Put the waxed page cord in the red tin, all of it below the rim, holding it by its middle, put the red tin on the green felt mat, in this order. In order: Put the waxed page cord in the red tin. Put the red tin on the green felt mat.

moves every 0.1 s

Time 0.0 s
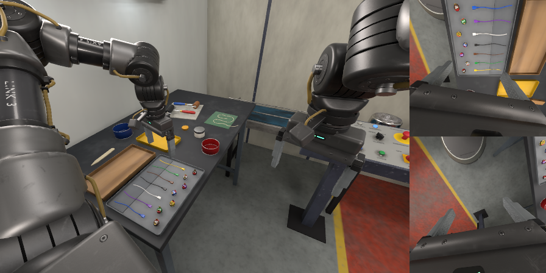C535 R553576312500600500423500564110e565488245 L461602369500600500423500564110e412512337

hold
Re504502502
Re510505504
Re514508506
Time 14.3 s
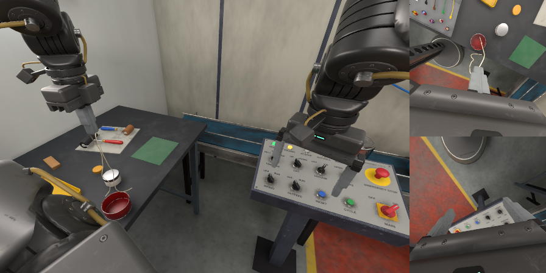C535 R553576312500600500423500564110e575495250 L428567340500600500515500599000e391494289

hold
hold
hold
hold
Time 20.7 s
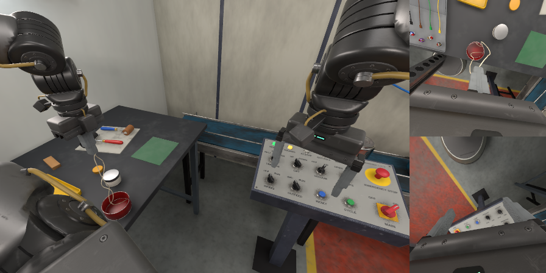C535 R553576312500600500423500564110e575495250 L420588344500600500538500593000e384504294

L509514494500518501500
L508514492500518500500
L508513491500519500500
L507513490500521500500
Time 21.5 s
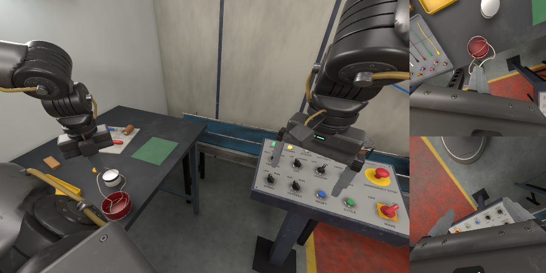C535 R553576312500600500423500564110e575495250 L424599337500600500586500550000e381510297

L494512495500529500500
L493512496500529500500
L492513499500530500500
L491512500500530500500
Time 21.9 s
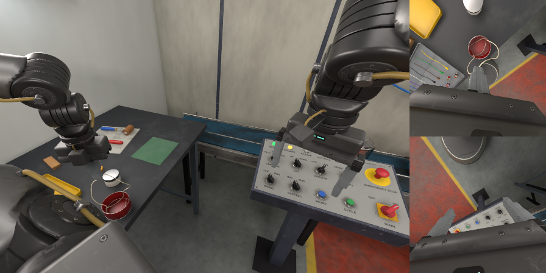C535 R553576312500600500423500564110e575495250 L421604336500600500599500510000e378514297

L490512502500530500500
L490512503500529500500
L492512505500529500500
L493512507501530500500
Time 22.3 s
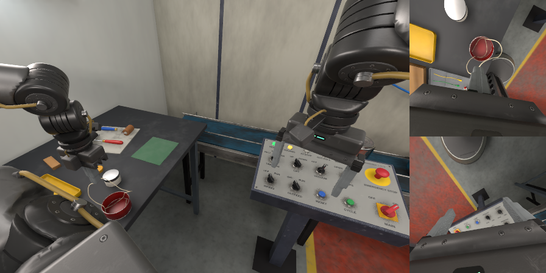C535 R553576312500600500423500564110e575495250 L417609337500600499595499468000e376518298

L494512507501530500500
L494513507500530500500
L494513508500530500500
L494512509500528500500
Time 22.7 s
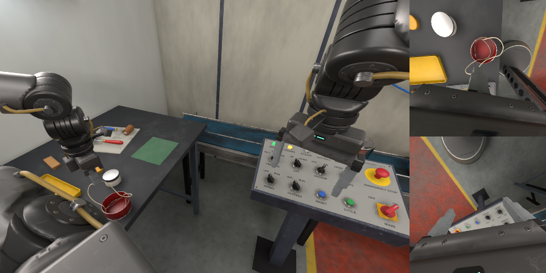C535 R553576312500600500423500564110e575495250 L415615340500600499573499431000e375522300

L496508506500518500500
hold
hold
hold
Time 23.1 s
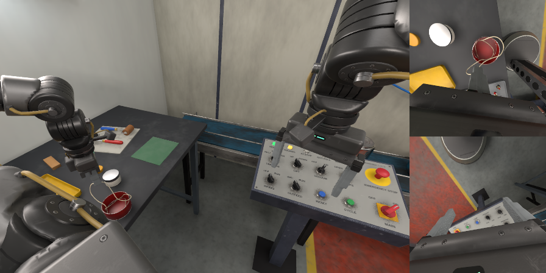C535 R553576312500600500423500564110e575495250 L414617342500600499561499421000e375524301

L500499499501500501500
hold
L500500500500500500500
hold
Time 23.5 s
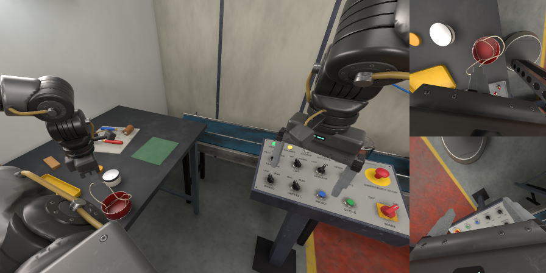C535 R553576312500600500423500564110e575495250 L413617342500600500561500420000e375523301

hold
hold
hold
hold
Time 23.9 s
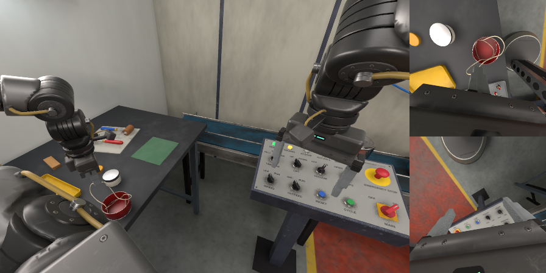C535 R553576312500600500423500564110e575495250 L414617342500600500561500421000e375523301

L497504504500514500500
L493508507501527500500
L489511510501533500500
L486511511500534500500
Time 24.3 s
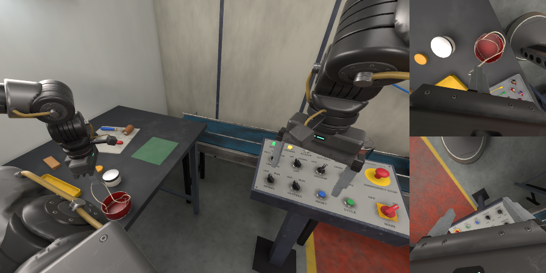C535 R553576312500600500423500564110e575495250 L410620345500600500528500404000e374525302

L486512510500534501500
L489512508500534501500
L495513505500533500500
L502513501500532500500
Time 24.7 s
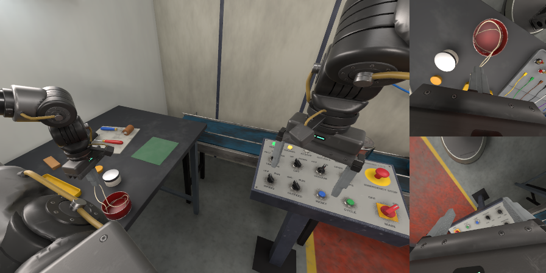C535 R553576312500600500423500564110e575495250 L407625348500600500486500401000e374527304

L511514494500531500500
L519514489500530500500
L526514484500530500500e501513512
L530515480500529500500
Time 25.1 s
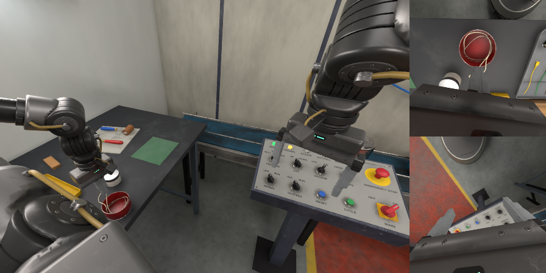C535 R553576312500600500423500564110e575495250 L415632343500600500440500420000e375530308

L531515479501524500500
L529516480500517500500
L521516486500509500500
L512516494
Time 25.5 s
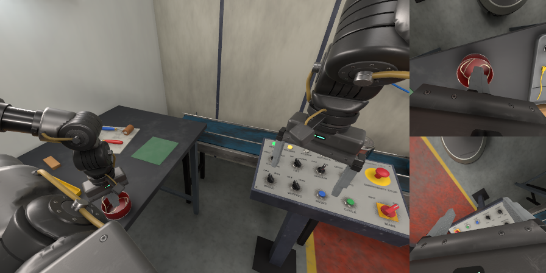C535 R553576312500600500423500564110e575495250 L425638336500600501424500434000e376537316

L505515500
L501515503
L499516502
L499515501
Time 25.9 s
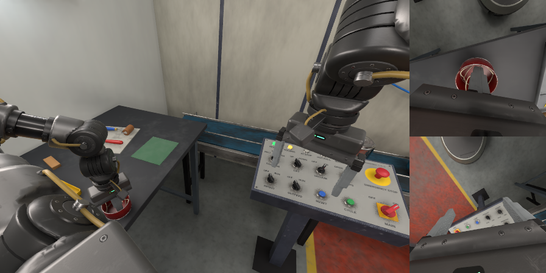C535 R553576312500600500423500564110e575495250 L426645337500600501425500434000e378542320

L500509500
hold
hold
hold
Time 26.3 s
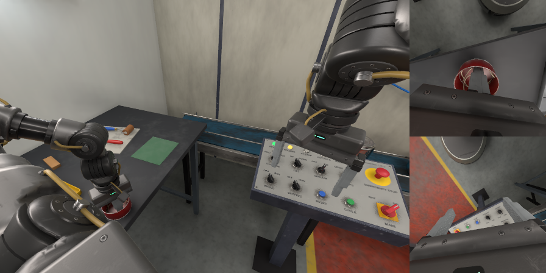C535 R553576312500600500423500564110e575495250 L426647337500600501425500434000e378543321

hold
L499500501499500500513
L497500502
L495500504
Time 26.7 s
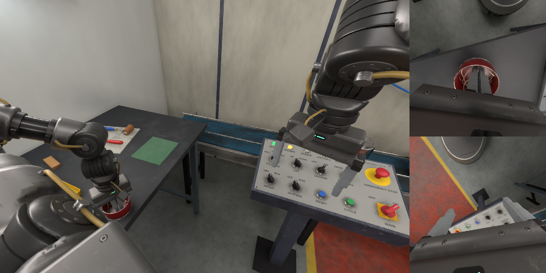C535 R553576312500600500423500564110e575495250 L425647338500600500425500434009e378543321

L494499506
L493497507
L493494507
L495486505
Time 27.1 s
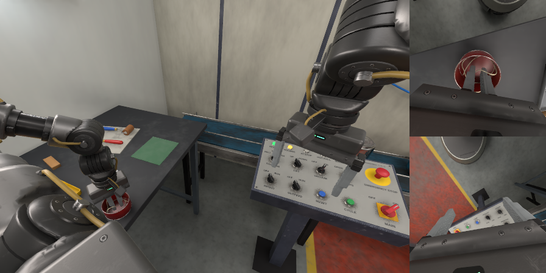C535 R553576312500600500423500564110e575495250 L422645340500600500425500434013e377541319

L497478503500499500500
L499471501500495500500
L500468500500490500500
L500470500500487500500
